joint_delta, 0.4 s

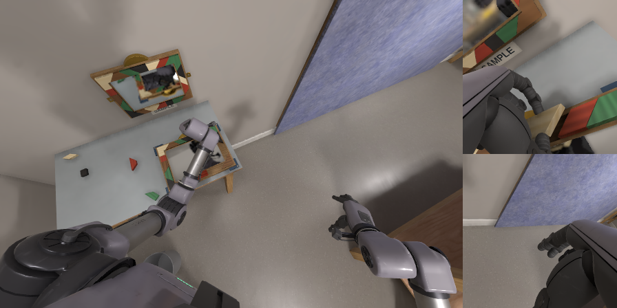R joints -7 56 128 -141 72 -148, 397 -305 140, 0 0 -100, 100 0 0, 96, tips 15 -12 123, 26 105 124, 5 106 125, -16 106 122, -40 102 103. L joints 13 1 90 -31 -84 60, 511 370 40, 0 0 -100, -47 -88 0, 13, tips 15 -26 108, 22 -63 110, 5 -45 63, -12 -42 56, -28 -40 51. Torso joints 528. Base. Head 25 67. Camera 213 24 757, 35 16 -92, 42 -91 0

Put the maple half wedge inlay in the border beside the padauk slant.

L496497496488514506487t501489497i499512494m500500500r500500500l500500500 B500500500 E500500
